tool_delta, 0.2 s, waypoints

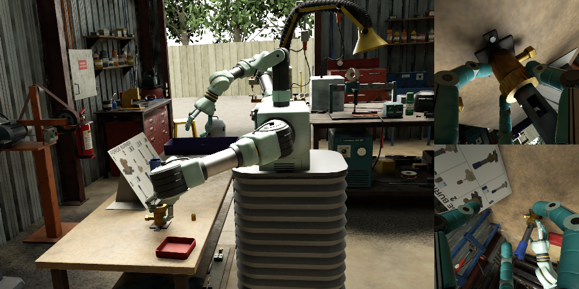R -124 327 1762, -54 84 -9, 50 23 -83, 81, tips 0 -49 147, 42 24 147, -42 24 147. L -243 587 1464, -32 82 47, -95 -28 -15, 56, tips 0 38 146, 27 -16 145, -31 -22 146. Base. Camera 653, -1 22 97, 100 5 0

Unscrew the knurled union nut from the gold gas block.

R500500500500500500501t500500500i500500500m500500500 L495499501486507478454t500479493i480511491m522522490 B500500500
